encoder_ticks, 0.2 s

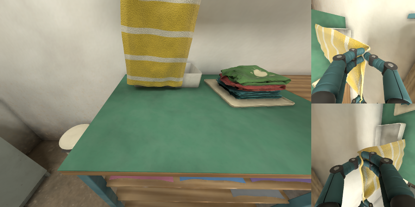R joints 104 58 -66 101 57 -80 -112, 617 -136 429, 82 -1 -57, -57 -1 -82, 0, tips 0 -9 145, 12 3 146, -12 4 147. L joints 101 45 -57 96 -130 88 68, 618 75 430, 82 0 -57, 57 1 82, 0, tips 0 10 144, 12 -4 146, -12 -5 146. Torso joints 485. Base. Head 0 36. Camera 196 0 258, 81 0 -58, 0 -100 0
3231,2705,1297,3192,2702,1143,772,0,0,-9,145,12,3,146,-12,4,147,3194,2565,1395,3135,574,3052,2817,0,0,10,144,12,-4,146,-12,-5,146,485,0,0,2048,2049,2453

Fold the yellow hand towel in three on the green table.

3231,2705,1297,3193,2701,1143,772,0,0,17,130,12,-17,135,-12,-16,135,3194,2565,1395,3135,573,3052,2818,0,0,-15,130,12,17,135,-12,16,135,485,0,0,2048,2050,2452
